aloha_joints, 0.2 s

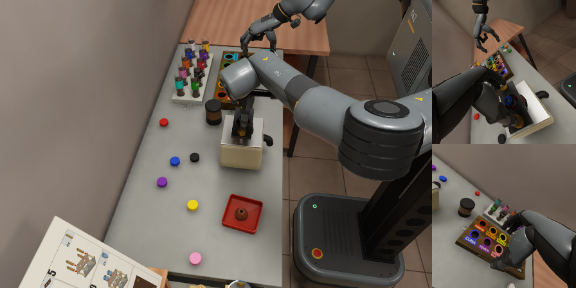R joints 45 100 -68 141 37 -50 79, 489 -259 997, 1 0 -100, 100 -1 1, 73, tips 17 2 123, 28 91 125, 6 91 125, -13 40 67. L joints 88 64 -91 114 115 -41 -33, 507 50 997, -1 2 -100, -5 100 2, 77, tips 16 0 124, 28 -94 125, 6 -94 125, -13 -41 66. Torso joints 703. Base. Camera 472 716 1642, 12 -64 -76, -99 -16 -2
[1.540, 1.125, -1.595, 1.985, 2.008, -0.710, -0.582, 0.80, 0.016, 0.000, 0.124, 0.028, -0.094, 0.125, 0.006, -0.094, 0.125, -0.013, -0.041, 0.066, 0.783, 1.740, -1.183, 2.454, 0.652, -0.879, 1.380, 0.76, 0.017, 0.002, 0.123, 0.028, 0.091, 0.125, 0.006, 0.091, 0.125, -0.013, 0.040, 0.067, 0.703, 0.000, 0.000, 0.000]

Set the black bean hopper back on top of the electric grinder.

[1.636, 1.173, -1.764, 2.118, 1.675, -0.518, -0.054, 0.81, 0.017, 0.000, 0.124, 0.028, -0.094, 0.125, 0.006, -0.094, 0.125, -0.013, -0.041, 0.065, 0.783, 1.740, -1.183, 2.452, 0.653, -0.880, 1.378, 0.76, 0.017, 0.002, 0.124, 0.028, 0.091, 0.125, 0.006, 0.092, 0.125, -0.013, 0.040, 0.067, 0.703, 0.000, 0.000, -0.001]
